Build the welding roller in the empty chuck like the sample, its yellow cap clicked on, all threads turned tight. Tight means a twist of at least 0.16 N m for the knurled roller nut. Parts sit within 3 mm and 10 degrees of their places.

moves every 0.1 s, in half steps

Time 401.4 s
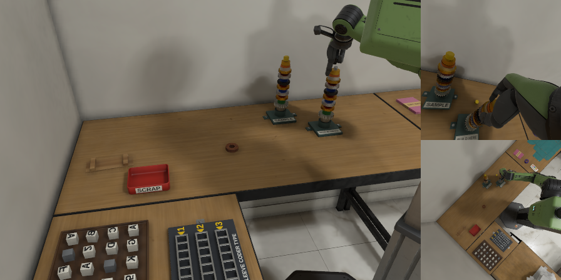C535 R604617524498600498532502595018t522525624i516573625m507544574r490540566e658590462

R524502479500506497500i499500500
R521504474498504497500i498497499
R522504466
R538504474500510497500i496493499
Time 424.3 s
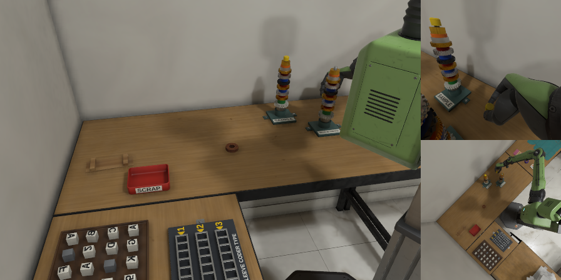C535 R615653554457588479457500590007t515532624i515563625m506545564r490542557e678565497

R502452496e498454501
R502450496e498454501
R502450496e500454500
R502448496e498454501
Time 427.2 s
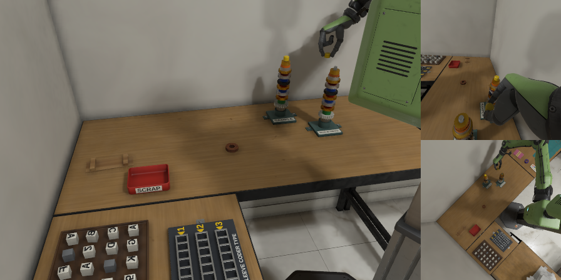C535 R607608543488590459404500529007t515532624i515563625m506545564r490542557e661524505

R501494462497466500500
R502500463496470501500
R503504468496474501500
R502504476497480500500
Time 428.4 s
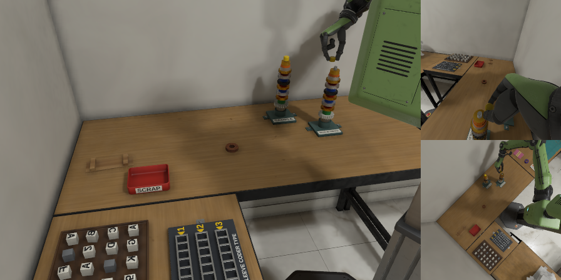C535 R608607533502589454400501497007t516532625i515563625m506545564r490542557e655522507

R505506484498484501500
R504506482498480501500
R504504485500480500500
R502502489500480500500
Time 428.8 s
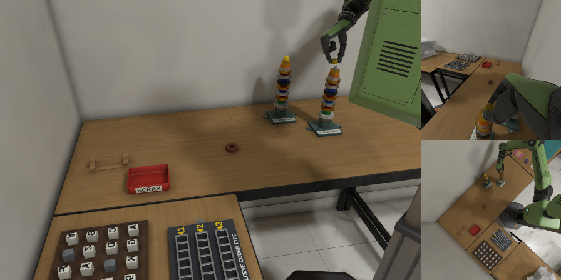C535 R609609529507588454401500484007t516532625i515563625m506545564r490542557e652522509

R502502489499480498500
R501502492499480498500
R500502493500480500500
R501502494500484500500
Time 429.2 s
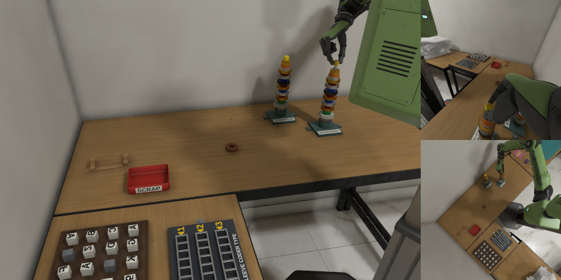C535 R609609528515588455405500469007t516532625i515563625m506545564r490542557e646522510

R501502494500492500500
R500504497500502500500
R502506499500510500500
R503508500500514500500
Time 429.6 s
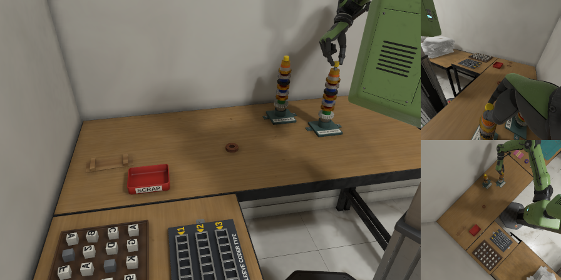C535 R610610527515588455405500469007t516532625i515563625m506545564r490542557e646522510

R500508500500516500500
R500508500500514500500
R500508500500510500500
hold
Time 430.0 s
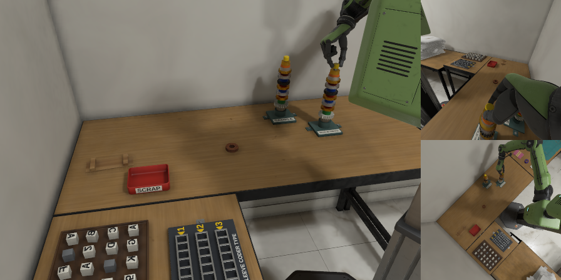C535 R610612527510588454402500478007t516532625i515563625m506545564r490542557e650523509

hold
hold
R499504498500506500500t502512496i502489496
R500510500500512500500t502515495i502486495
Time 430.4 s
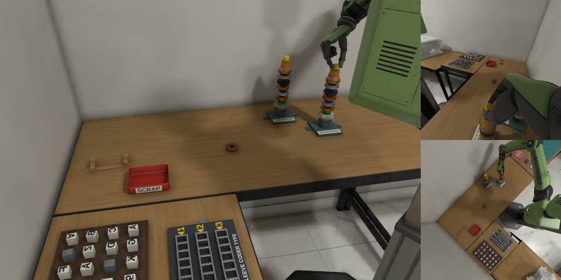C535 R609612527510588454402500480007t516532625i515563625m506545564r490542557e651523509

R502514499501516502500i502486495r500501499
R502516499500516500500t501518494i503484495m500500499
R500514500500512500500t501521493i503481494
R500514500500508500500t501524491i504478492
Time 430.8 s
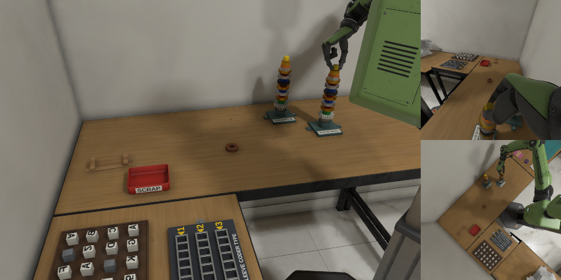C535 R609614527504588453400500491005t517532624i516561625m506545563r490543556e655525508

Rt501527489i504475490
Rt502531487i504473488
Rt502534485i504470486
hold
Ri504471486
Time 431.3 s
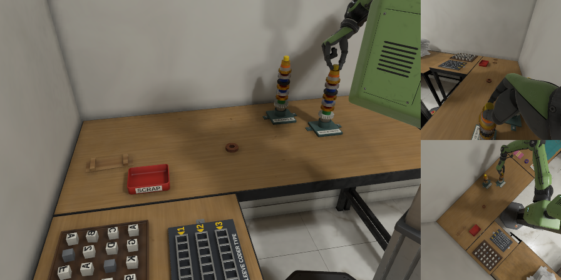C535 R609614527503588453400499492005t517532625i517560625m506545563r490543556e655525508

R500506500502494499500
R500500500502488499500
R500496500499488498500
R500494500499490498500
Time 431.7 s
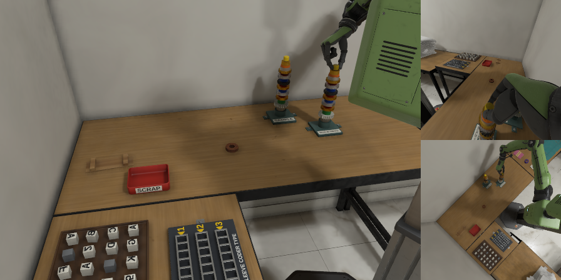C535 R609614527507588453401500486005t516533625i516561625m506545563r490543556e653524509

Rt502527489i504477491m500501500
Ri504476490
R499496498t504531487i505473488
Rt505533484i506470485
Rt503526490i504477490
Rt501509498i501492498
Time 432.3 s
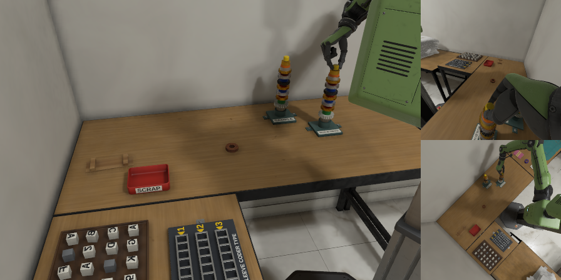C535 R610614527508588453401500484005t515533624i515561625m506545562r490543556e652524509

Rt500499500i500501500
Rt500498500i500502500
Rt501497500i500503500
Rt501497500i500504500
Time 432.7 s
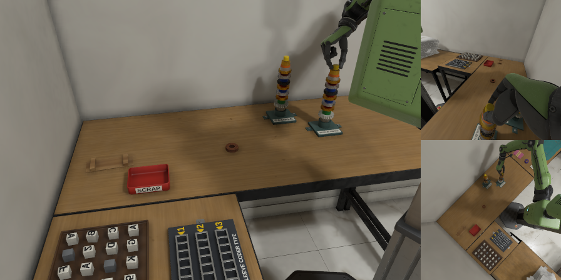C535 R610613527508588453401500484010t515529625i515564625m506546563r490543556e652524509

Rt501490499i500508500m500498504r500498504
Rt500493499i500506500m500497505r500499505
Rm500498508r500499505
Rm500500506r500499506
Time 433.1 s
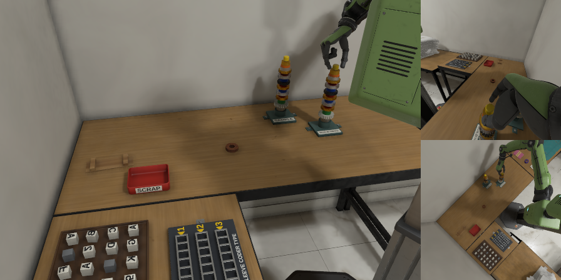C535 R609613527508588453401500484020t515522624i515571625m506543568r490542560e652524509

R500498500m500501506
R498478501498494501500t500501500m500500502r500499504
R498458507497490502500m500500502
R495448529502496499500
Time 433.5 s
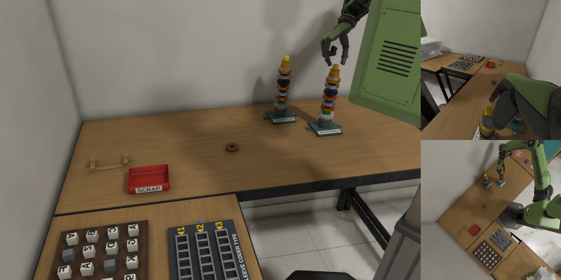C535 R609609528509588453402499480020t515522624i515571625m506543573r490540566e651522509

R492450549509506496500
R488460564517516492500
R488470567518522491500
R490478560516524491500
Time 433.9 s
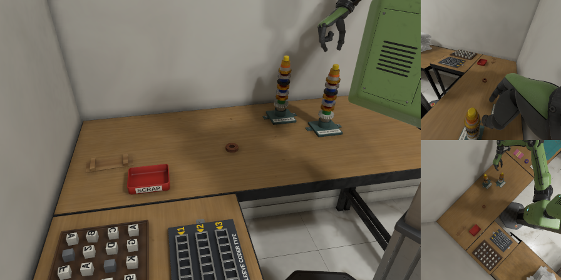C535 R607600540509591461401505490020t515523624i515571625m506543574r490540566e648518508

R492484549512522493500
R493488538512516496500
R495490526509512498500
R497494512
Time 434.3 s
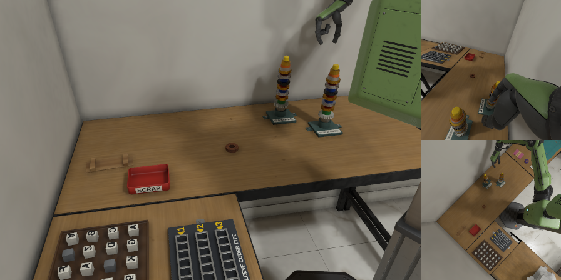C535 R606597549508594467400509503020t515523624i515571625m506543574r490540566e647516508

R499498506502502499500
hold
hold
hold
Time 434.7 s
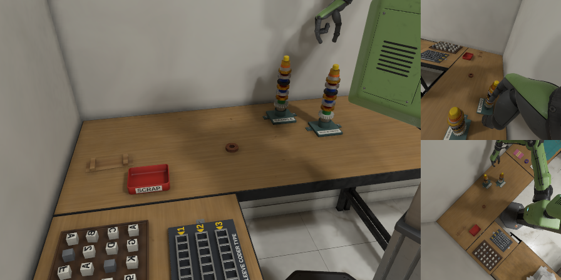C535 R606597550508594467401510504020t515523624i515571625m506543574r490540566e647516508

hold
hold
hold
R499500498
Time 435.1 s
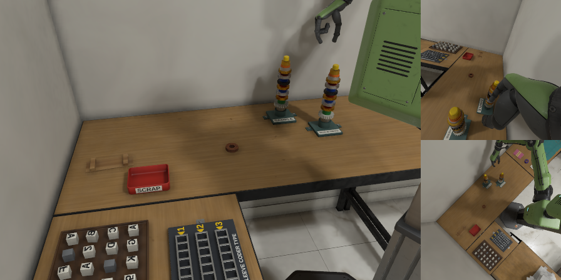C535 R606597550508594467401510504020t515523624i515571625m506543574r490540566e647516508

hold
hold
hold
hold
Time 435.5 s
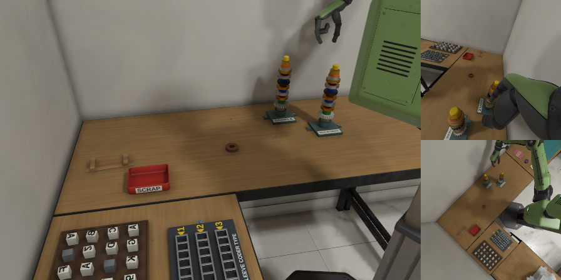C535 R606597550508594467401510504020t515523624i515571625m506543574r490540566e647516508

done
